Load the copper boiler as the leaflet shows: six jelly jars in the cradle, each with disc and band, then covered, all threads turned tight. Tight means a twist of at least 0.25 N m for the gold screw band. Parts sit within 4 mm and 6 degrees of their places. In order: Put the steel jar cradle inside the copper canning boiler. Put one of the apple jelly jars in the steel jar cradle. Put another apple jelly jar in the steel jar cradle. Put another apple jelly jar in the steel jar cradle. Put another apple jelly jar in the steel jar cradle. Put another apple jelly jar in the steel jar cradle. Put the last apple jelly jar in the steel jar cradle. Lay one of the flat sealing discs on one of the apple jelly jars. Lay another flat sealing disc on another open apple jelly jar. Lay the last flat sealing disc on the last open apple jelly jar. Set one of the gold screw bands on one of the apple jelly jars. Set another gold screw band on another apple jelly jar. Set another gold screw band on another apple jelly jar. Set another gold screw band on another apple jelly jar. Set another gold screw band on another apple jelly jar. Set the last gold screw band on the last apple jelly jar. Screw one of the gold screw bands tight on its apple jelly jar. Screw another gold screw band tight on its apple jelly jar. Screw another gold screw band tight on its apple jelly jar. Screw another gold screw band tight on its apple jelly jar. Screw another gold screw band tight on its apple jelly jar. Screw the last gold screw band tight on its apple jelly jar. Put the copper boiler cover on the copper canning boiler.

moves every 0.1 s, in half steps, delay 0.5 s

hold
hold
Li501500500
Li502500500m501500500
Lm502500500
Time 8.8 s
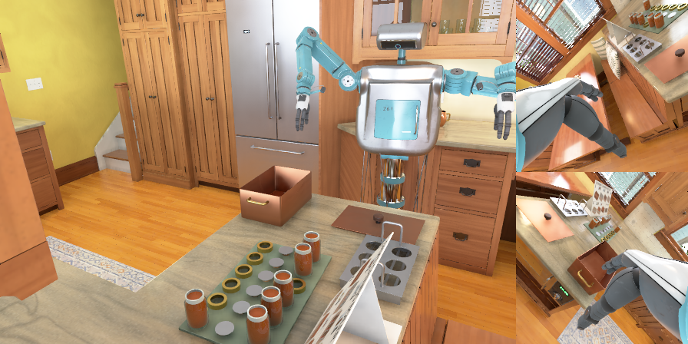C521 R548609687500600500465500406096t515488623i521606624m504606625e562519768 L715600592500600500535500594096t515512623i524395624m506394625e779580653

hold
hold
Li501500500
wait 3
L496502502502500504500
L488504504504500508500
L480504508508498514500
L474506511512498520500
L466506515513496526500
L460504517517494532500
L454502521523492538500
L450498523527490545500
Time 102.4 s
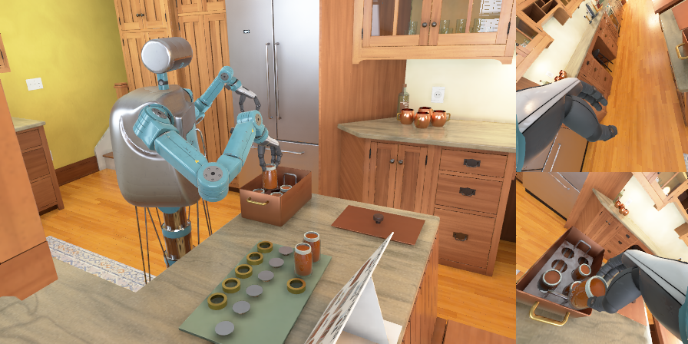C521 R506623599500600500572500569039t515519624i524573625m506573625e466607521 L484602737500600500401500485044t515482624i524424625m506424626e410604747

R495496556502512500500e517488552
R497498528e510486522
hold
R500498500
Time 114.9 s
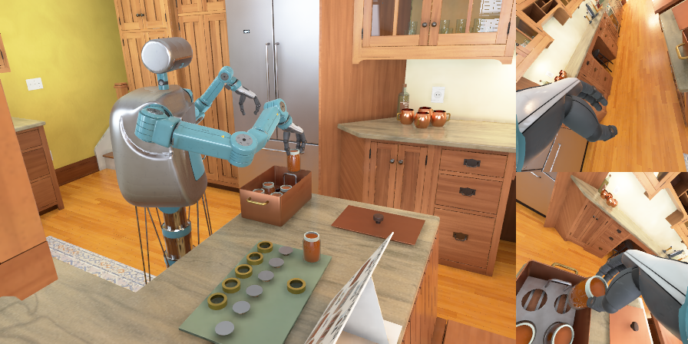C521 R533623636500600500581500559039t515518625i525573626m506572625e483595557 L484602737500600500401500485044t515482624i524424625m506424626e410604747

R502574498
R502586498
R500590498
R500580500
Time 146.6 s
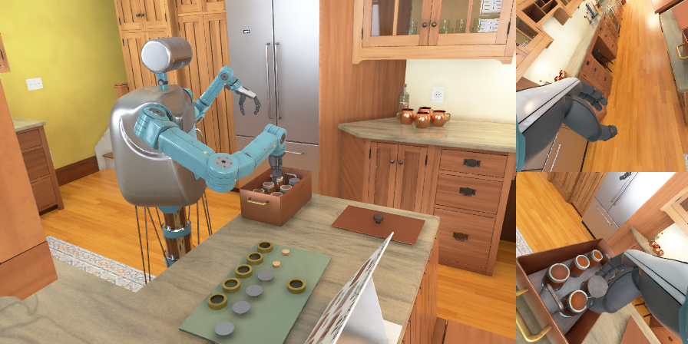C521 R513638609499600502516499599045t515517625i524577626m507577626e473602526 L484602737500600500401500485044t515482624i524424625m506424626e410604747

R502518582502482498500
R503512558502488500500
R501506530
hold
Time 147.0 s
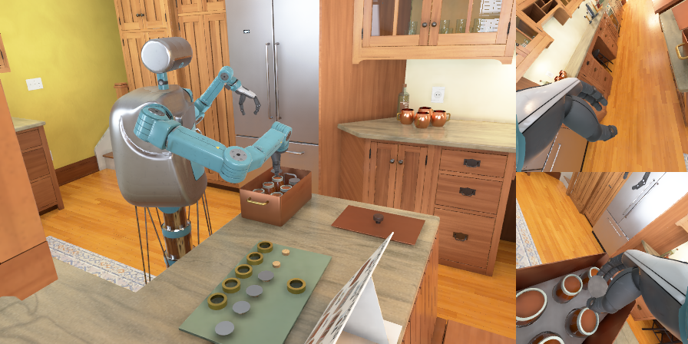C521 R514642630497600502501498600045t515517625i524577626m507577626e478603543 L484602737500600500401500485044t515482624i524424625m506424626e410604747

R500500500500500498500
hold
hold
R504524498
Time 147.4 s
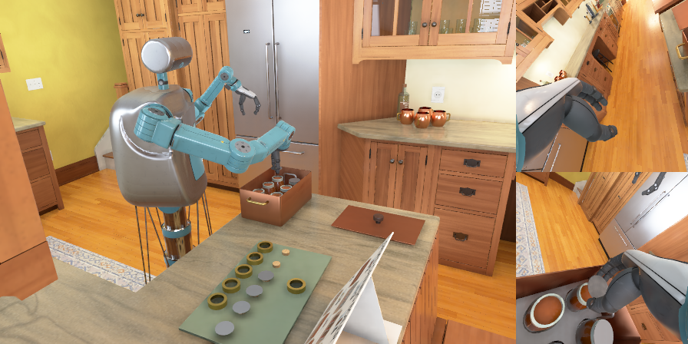C521 R514645646497600503490497599045t515517625i524577626m507577626e480602562 L484602737500600500401500485044t515482624i524424625m506424626e410603747

R504544496
R504548498e494512504
R502538500
R502528500500500498500
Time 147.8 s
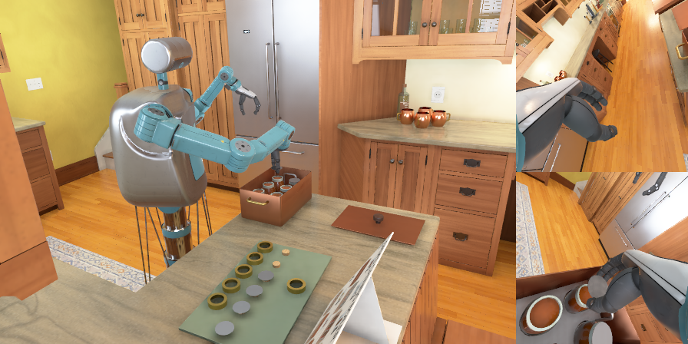C521 R514645646498600503489497599045t515517625i524577626m507577626e480602563 L484602737500600500401500485044t515482624i524424625m506424626e410604747

R500520500
R500510500
Ri500499500
hold
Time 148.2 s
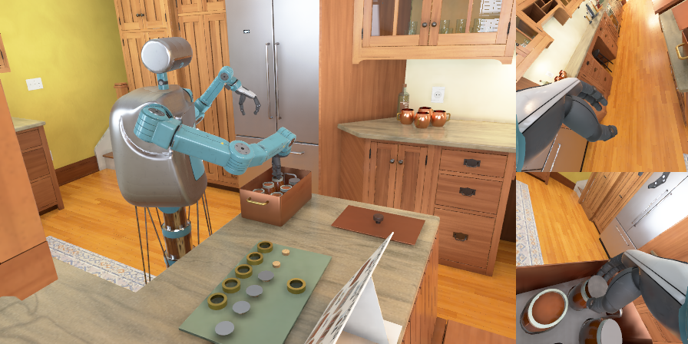C521 R515654646498600503489497599045t515517625i524577626m507577626e479605564 L484602737500600500401500485044t515482624i524424625m506424626e410604747

hold
Rt500495500i500504500m500504500
Ri500505500
hold
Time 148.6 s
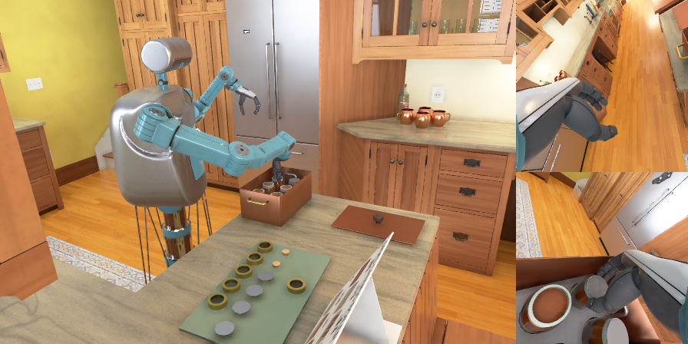C521 R515657646498600503489497599045t515517625i524577626m507577626e478606565 L484602737500600500401500485044t515482624i524424625m506424626e410604747

hold
R500486498
R500462498
R498438482t500499500i500501500m500502500
R497428456498502500500
R493438426
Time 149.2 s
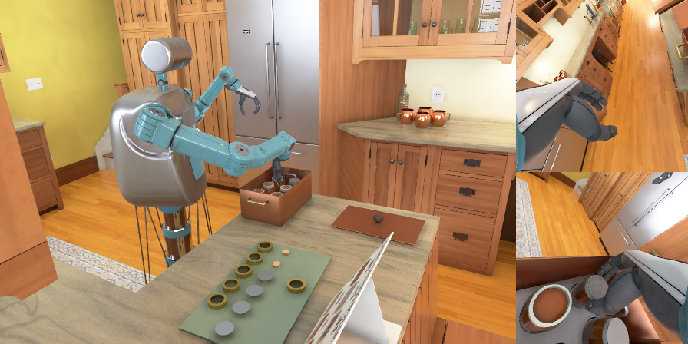C521 R515657646498600503489497599054t515512625i524582626m507581626e478606565 L484602737500600500401500485044t515482624i524424625m506424626e410604747

R492458404500504500500
R488476392
R488482388500504502500e478496398
R488484388e474490401
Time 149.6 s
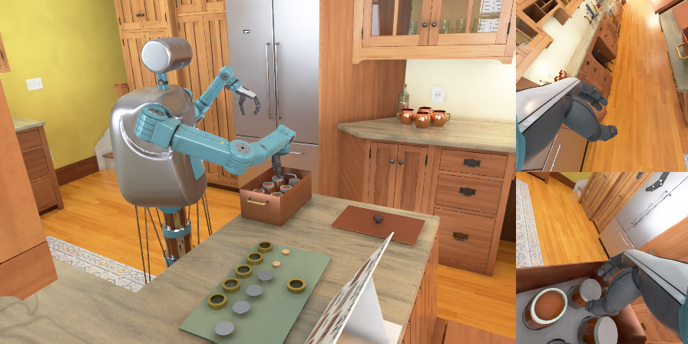C521 R515648643499600503490497599055t515512625i524582626m507582626e480603562 L484602737500600500401500485044t515482624i524424625m506424626e410604747

R488484388498504502500
R488486388
R490490388500504502500
R490494388500504500500
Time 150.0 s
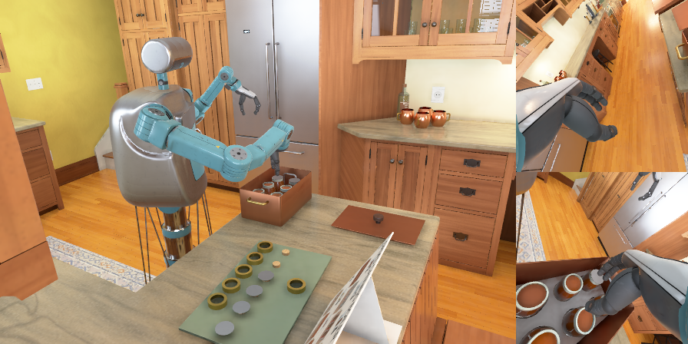C521 R513639623500600502492497600056t515511625i524583626m507583626e479602543 L484602737500600500401500486044t515482624i524424625m506424626e410604747

R488500388498504500500
R488504388
R488510388498502502500
R490516390500504500500
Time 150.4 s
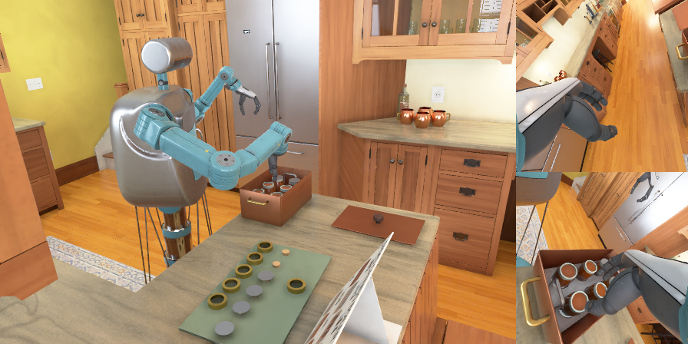C521 R510636600499600502495498600056t515511625i524583626m507583626e472600523 L484602737500600500401500485044t515482624i524424625m506424626e410604747

R490520390500504500500e441480449
R490526390498504500500e445478455
R490530392498504500500e449482463
R490536394498504502500e455486471
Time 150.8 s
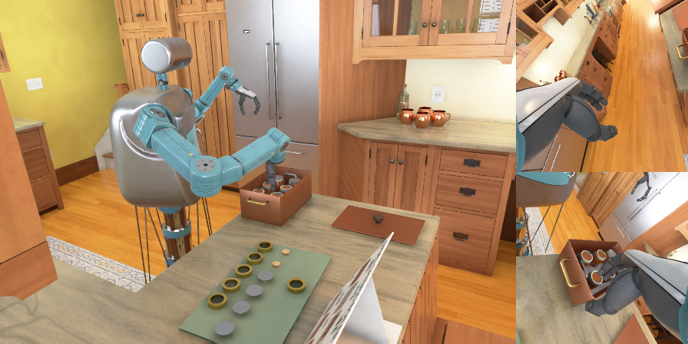C521 R508636576500600502497498600056t515511625i524583626m507583626e460598507 L484602737500600500401500485044t515482624i524424625m506424626e410604747

R490540396498504502500
R490544396498504500500
R490546396
R490546398500504500500
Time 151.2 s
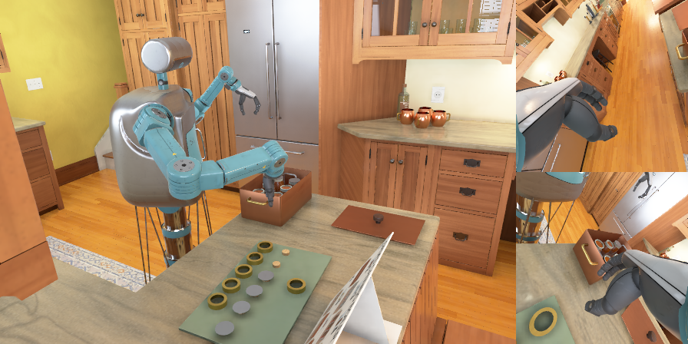C521 R505641553500600501500499600056t515511625i524583626m507583626e447594496 L484602737500600500401500486044t515482624i524424625m506424626e410604747

R490546398500504500500
R490546400498504500500
R490544402
R492538416498502500500
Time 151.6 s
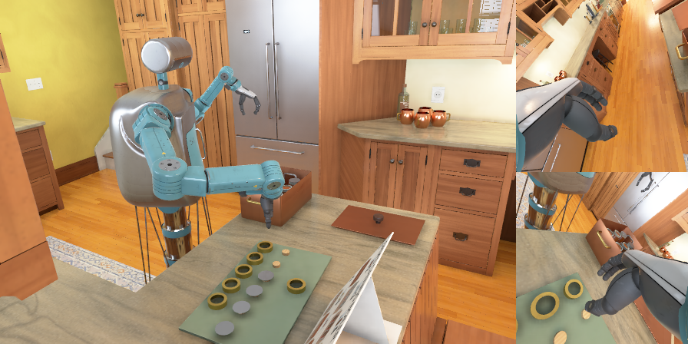C521 R503649531500600501503499600056t515511625i524583626m507583626e439592491 L484602737500600500401500485044t515482624i524424625m506424626e410604747

R495530436498502500500
R497518460
R498508484
hold
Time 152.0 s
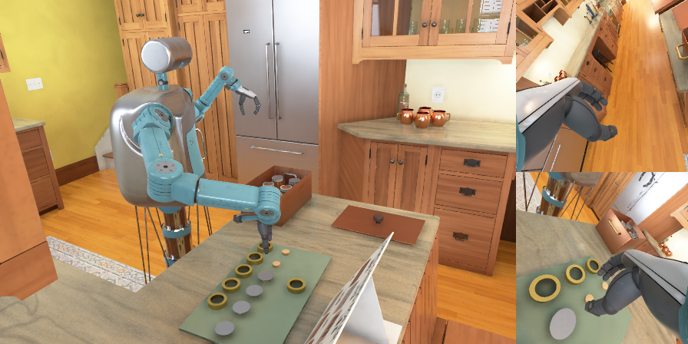C521 R500659509500600501506499600056t515511625i524583626m507583626e435593490 L484602737500600500401500485044t515482624i524424625m506424626e410604747

hold
hold
R500516498
R502534498
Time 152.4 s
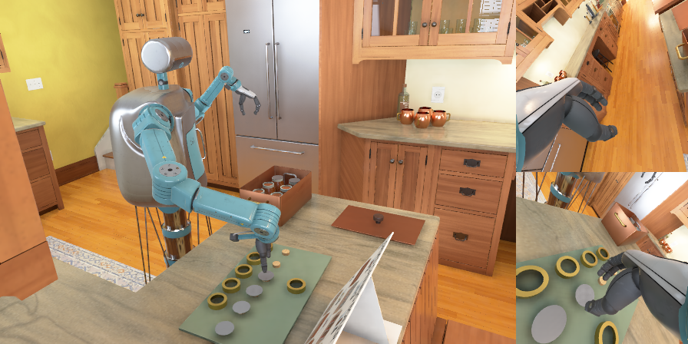C521 R499664497500600501507499600056t515511625i524583626m507583626e438596492 L484602737500600500401500485044t515482624i524424625m506424626e410604747

R502544500498502500500
R500544500
R498540500
R500532500
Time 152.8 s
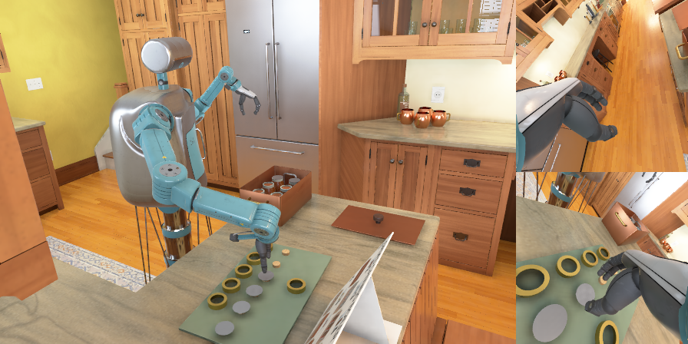C521 R499664497500600500507500600056t515511625i524583626m507583626e438596492 L484602737500600500401500485044t515482624i524424625m506424626e410604747

R502518500
hold
R500500500
Rt500503500i500497500m500497500
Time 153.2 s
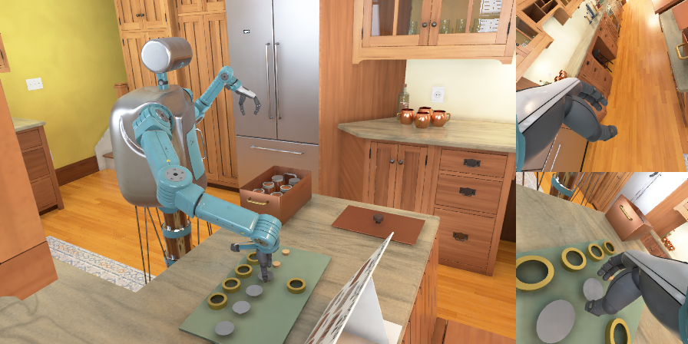C521 R499673497500600500508500600056t515511625i524583626m507583626e440599494 L484602737500600500401500485044t515482624i524424625m506424626e410604747

Rt500505500i500495500m500495500
Ri500495500m500495500
Rt500502500i500499500m500499500
Rt500502500i500499500m500499500
Rt500500499i500499500m500499500
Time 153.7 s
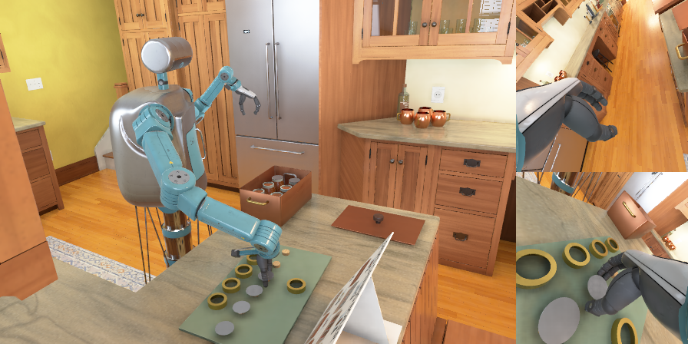C521 R499677497500600499508501600056t515511625i524583626m507583626e441602496 L484602737500600500401500485044t515482624i524424625m506424626e410604747

Rt500501500i500498500m500498500
Ri500499500
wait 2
R500488500e498488492
R500478500
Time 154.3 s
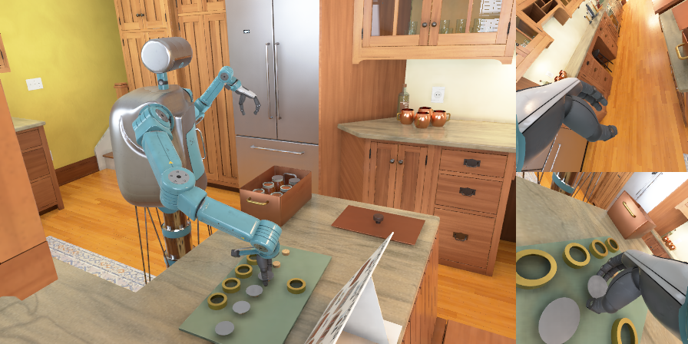C521 R499676497500600499508501600046t515516624i524577626m507577626e441602496 L484602737500600500401500485044t515482624i524424625m506424626e410604747

R500474500
R500476502
hold
R500494500
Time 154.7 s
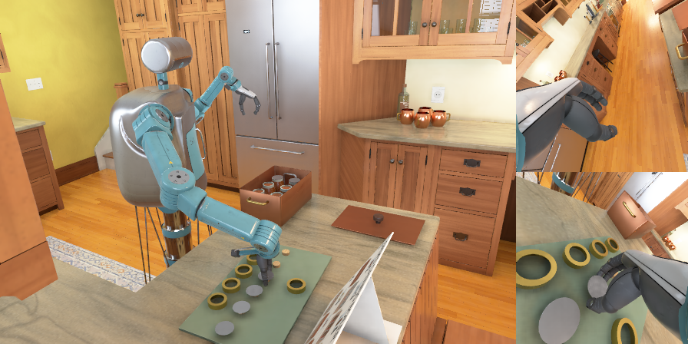C521 R499676497500600499508501600045t515517625i524577626m507576626e441602496 L484602737500600500401500485044t515482624i524424625m506424626e410604747

hold
hold
hold
R502476504
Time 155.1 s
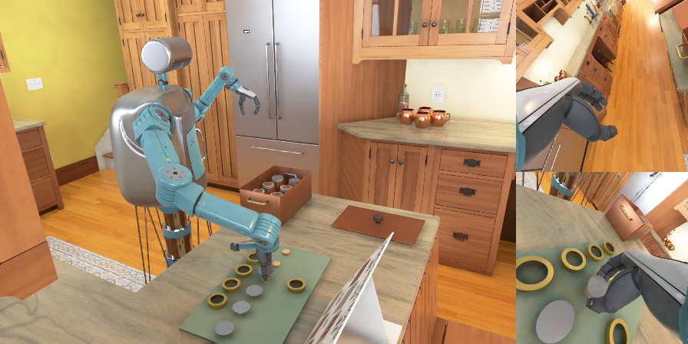C521 R499671497500600499508501600045t515517625i524577626m507576626e440599494 L484602737500600500401500485044t515482624i524424625m506424626e410604747

R504452512
R507440538500498500500
R511442568502496500500
R514444586502496500500
R518448592502496500500
R518450594502496502500
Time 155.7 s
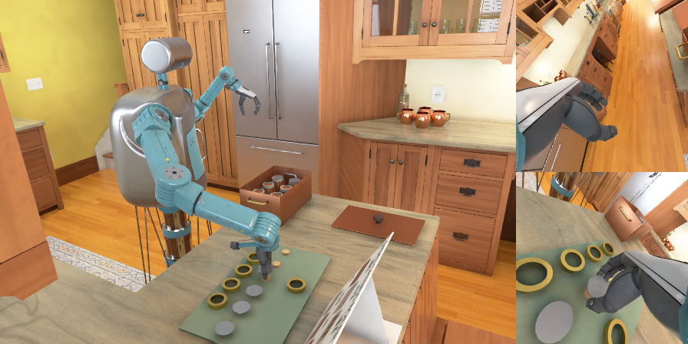C521 R499669497500600499507501600045t515517625i524577626m507576626e439597493 L484602737500600500401500485044t515482624i524424625m506424626e410604747

R518452596502496502500e520492506
R518454596500496502500
R518454598500496500500
R518460600502496500500
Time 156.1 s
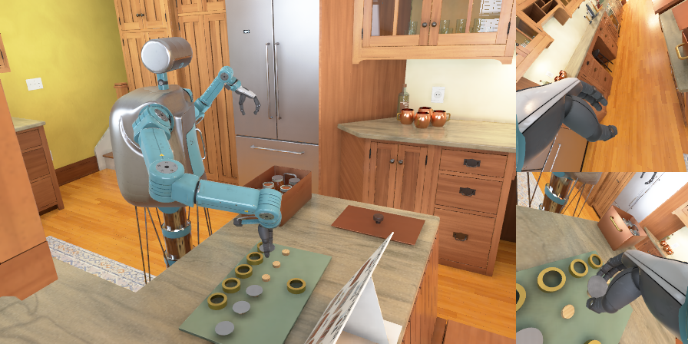C521 R502657509500600499506501600045t515517625i524577626m507576626e436593490 L484602737500600500401500485044t515482624i524424625m506424626e410604747

R518464600502496500500
R518472602502496502500
R520478604502494502500
R520486606
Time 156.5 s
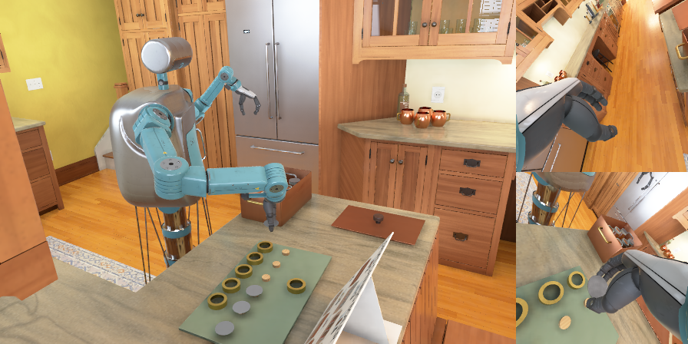C521 R506646532499600499502501600045t515517625i524577626m507576626e442592493 L484602737500600500401500485044t515482624i524424625m506424626e410604747

R520490606500496500500
R520498606500496500500e555510557
R520504606502496500500e553508561
R520512606502496500500
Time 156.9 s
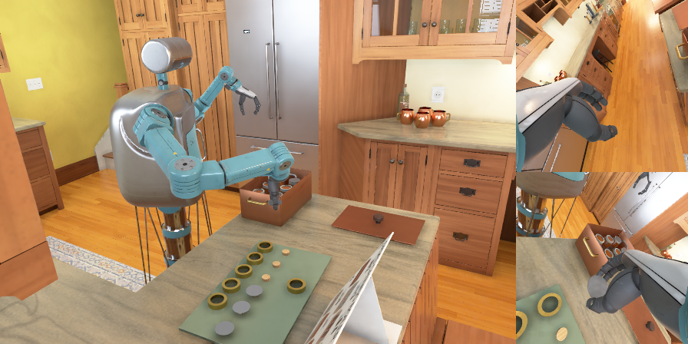C521 R510639551499600500500500600045t515517625i524577626m507576626e450594498 L484602737500600500401500485044t515482624i524424625m506424626e410604747

R518516606500494500500
R518520604
R520522604502496500500
R520522600502496500500
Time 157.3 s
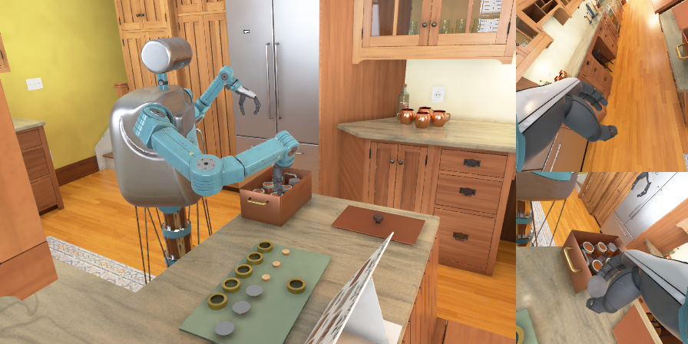C521 R514637573498600500496500600045t515517625i524577626m507576626e462597509 L484602737500600500401500485044t515482624i524424625m506424626e410604747

R516520594500496500500
R513516574500496498500
R509510552
R505506526
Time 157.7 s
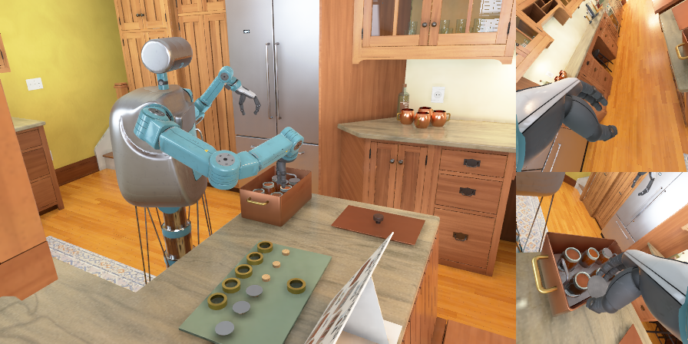C521 R518640595497600500493500600045t515517625i524577626m507576626e473600525 L484602737500600500401500485044t515482624i524424625m506424626e410604747

hold
R500500500
hold
R500500500
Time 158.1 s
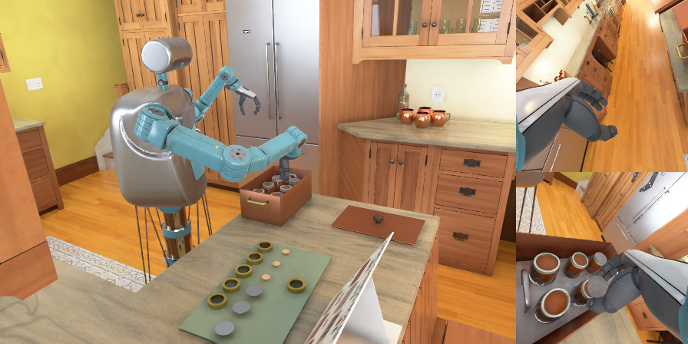C521 R522644615496600500490500599045t515517625i524577626m507576626e479601542 L484602737500600500401500485044t515482624i524424625m506424626e410604747

R500512500
R500536500498500502500
R500548500496500502500
R500544502496500502500
R500534500e498506506
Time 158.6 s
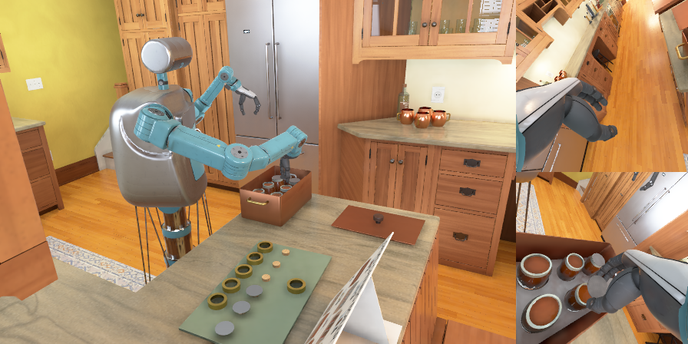C521 R523645618497600500489499599045t515517625i524577626m507576626e479601545 L484602737500600500401500485044t515482624i524424625m506424626e410604747

R500524500
R500514498
R500506500
hold
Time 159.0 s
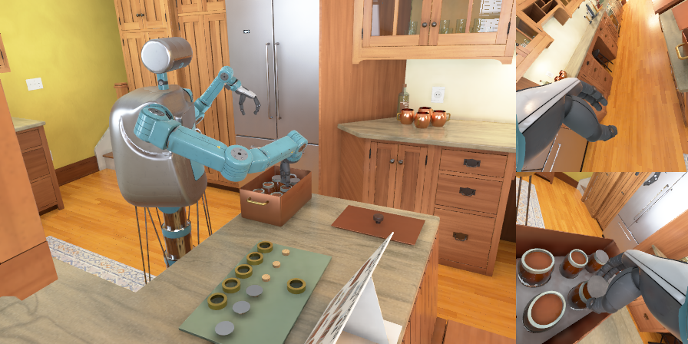C521 R523651618496600499489501599045t515517625i524577626m507576626e479603547 L484602737500600500401500485044t515482624i524424625m506424626e410604747

hold
Rt500495500i500504500m500505500
hold
hold
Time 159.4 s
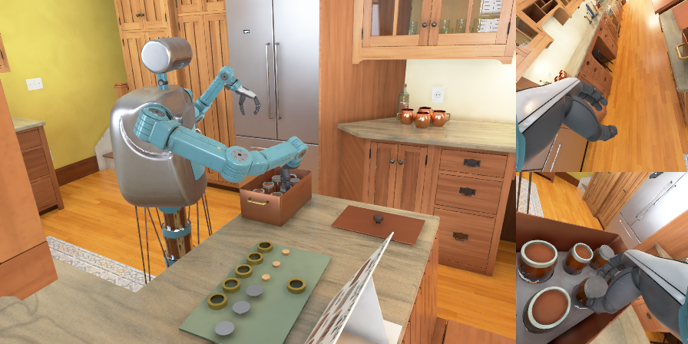C521 R523657618496600498489501599045t515516625i524577626m507576626e478605548 L484602737500600500401500485044t515482624i524424625m506424626e410604747

Rt500499500
R500488500i500501500
R500464500
R500436490500502500500t500499500i500502500m500502500
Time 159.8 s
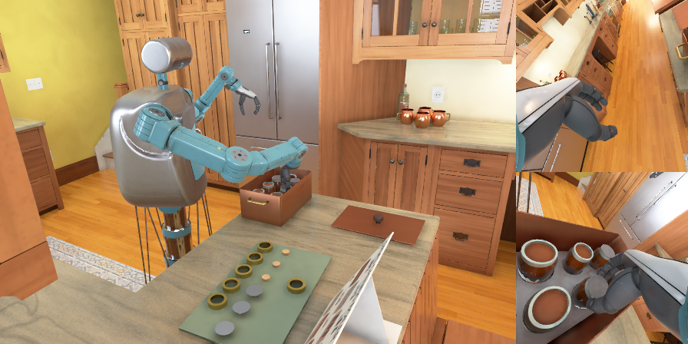C521 R523657618496600498489502599049t515514625i524579626m507579626e478605548 L484602737500600500401500485044t515482624i524424625m506424626e410604747

R501416474500504500500
R501420448500508500500
R502440420500512500500
R502468400500516500500e476486414
R502490390500516500500e466492411
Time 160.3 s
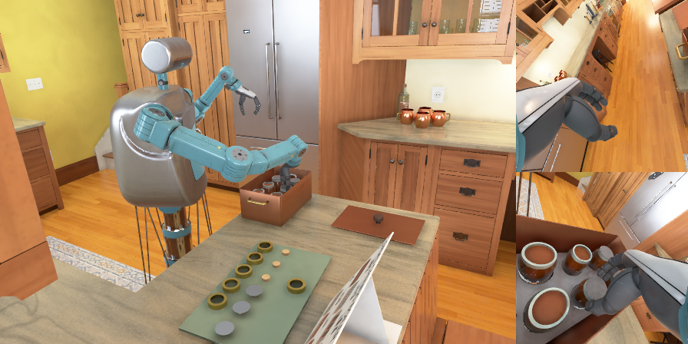C521 R523654618496600498489502599054t515512625i524581626m507581626e479604547 L484602737500600500401500485044t515482624i524424625m506424626e410604747

R502504388500516500500e460498417
R502508390500516500500e455500425
R502508390500516500500e453498431
R500510390500518500500e451494435
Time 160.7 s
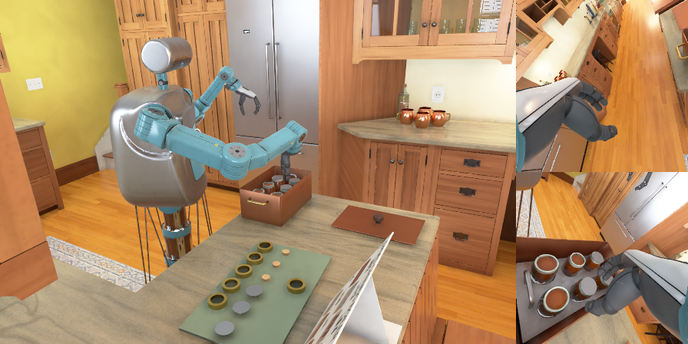C521 R523638608496600498495502600056t515511625i524583626m507583626e478598536 L484602737500600500401500485044t515482624i524424625m506424626e410604747

R496512390500518500500
R492512390500518500500
R486516392500516500500
R482518392500516498500
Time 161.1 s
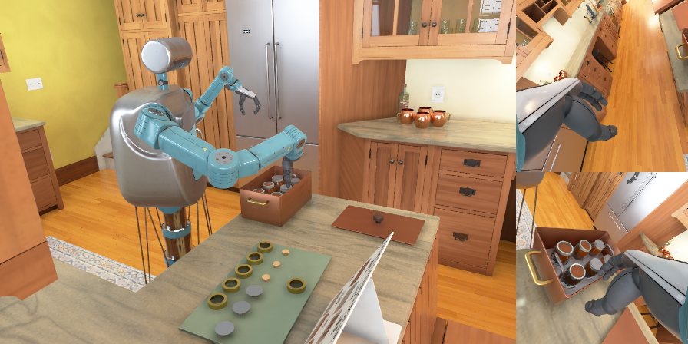C521 R523638582497600499509501600056t515511625i524583626m507583626e467597515 L484602737500600500401500485044t515482624i524424625m506424626e410604747

R480520394500518498500
R476522396498518500500
R470526397498518500500
R466528397500516500500
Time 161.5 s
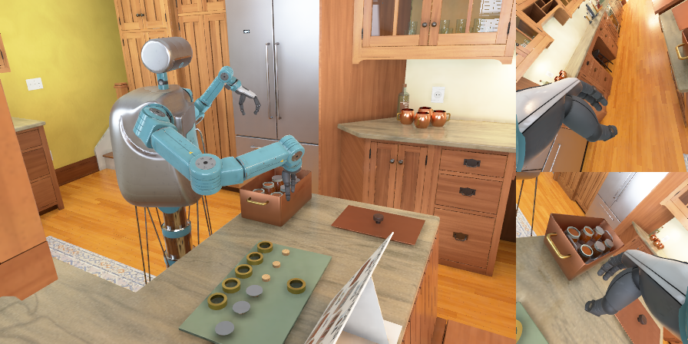C521 R522640562497600500520501598056t515511625i524583626m507583626e459596505 L484602737500600500401500485044t515482624i524424625m506424626e410604747

R462530399500516498500
R458532401500516500500
R456534405500516500500
R456536405498516500500
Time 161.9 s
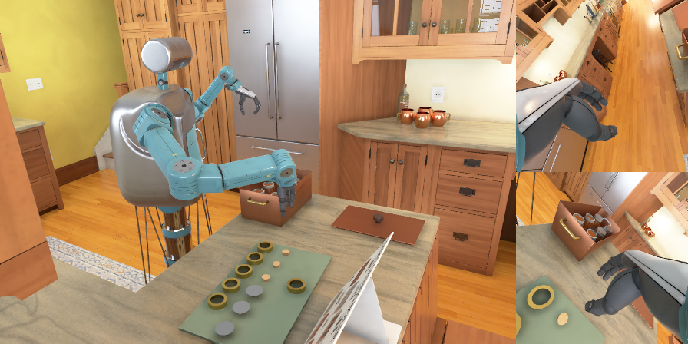C521 R517644537498600500534501594057t515511625i524583626m507583626e443593493 L484602737500600500401500485044t515482624i524424625m506424626e410604747

R454536405498516498500
R452534407500516500500
R454534407500516500500
R456534411500516500500
